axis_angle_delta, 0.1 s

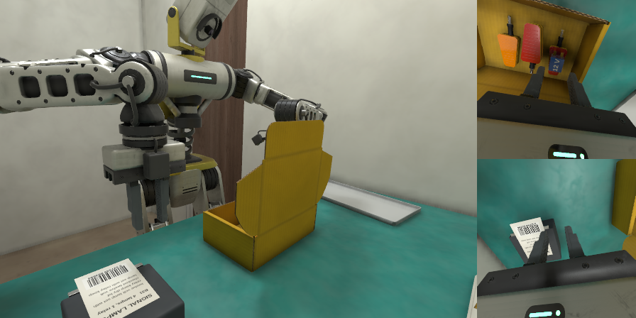R 387 -298 945, -1 1 -100, 0 100 1, 30. L 393 64 906, 1 0 -100, -2 100 0, 42. Base. Camera 752 -455 1129, -70 68 -22, 69 72 3

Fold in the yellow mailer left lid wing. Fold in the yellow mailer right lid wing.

left position: -0.2 -0.1 2.9; rotation: 0.51 0.82 -0.28 0.1
base: 0.0 0.0 0.0
